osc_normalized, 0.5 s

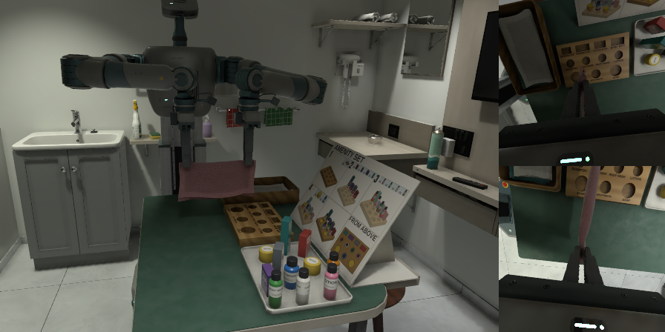R 622 -3 210, 0 -1 -100, 100 2 0, 9. L 619 196 209, 0 0 -100, 100 2 0, 9. Base. Camera 1737 -34 525, -94 20 -28, 20 98 2

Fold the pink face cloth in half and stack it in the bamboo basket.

[-0.248, 0.278, 0.003, 0.000, 0.000, 0.000, 0.90, -0.254, 0.284, 0.006, 0.000, 0.000, 0.000, 0.91, 0.000, 0.000, 0.000]
